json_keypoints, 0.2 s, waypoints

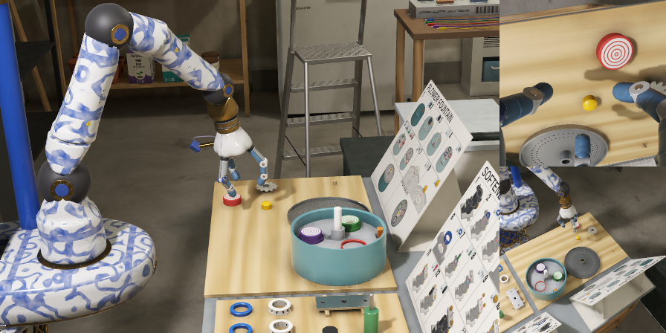R 442 210 87, 19 10 -98, 64 75 20, 69, tips 0 -42 147, 37 21 146, -37 21 147. Base. Camera 375 -1635 879, 4 93 -38, 100 -7 -5
{"arm": {"points": [419.8, 197.8, 204.6, 413.9, 176.6, 78.6, 470.4, 242.6, 96.0], "thumb": [0.0, -42.2, 146.8], "index": [36.7, 21.1, 146.5], "middle": [-36.8, 21.2, 147.0]}, "base": [0.0, 0.0, 0.000]}

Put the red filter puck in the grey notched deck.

{"arm": {"points": [421.3, 238.3, 189.7, 399.2, 208.2, 67.3, 455.5, 276.9, 72.6], "index": [36.4, 20.8, 146.4], "middle": [-36.6, 21.1, 147.0]}}
